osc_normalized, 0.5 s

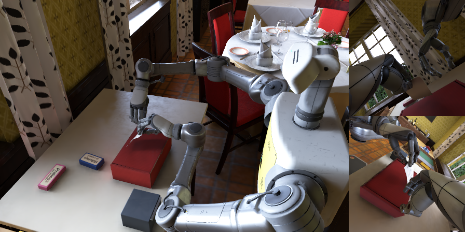R 643 -334 156, 0 0 -100, 5 100 0, 34, tips 14 25 134, 25 76 135, 6 76 135, -11 76 131. L 598 -217 192, 79 -3 -62, -62 3 -79, 0, tips 17 -42 134, 25 -54 135, 6 -58 135, -11 -55 131. Camera 241 650 953, 20 -78 -60, -97 -24 -1

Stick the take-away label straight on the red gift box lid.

[0.003, 0.282, -0.063, 0.003, 0.001, -0.014, 0.34, 0.000, 0.000, 0.000, 0.000, 0.000, 0.000, 0.000, 0.000, 0.000, 0.000, 0.000, 0.000, -0.049, 0.012, -0.225, -0.012, -0.036, -0.116, 1.00, 0.000, 0.000, 0.000, 0.000, 0.000, 0.000, 0.000, 0.000, 0.000, 0.000, 0.000, 0.000]
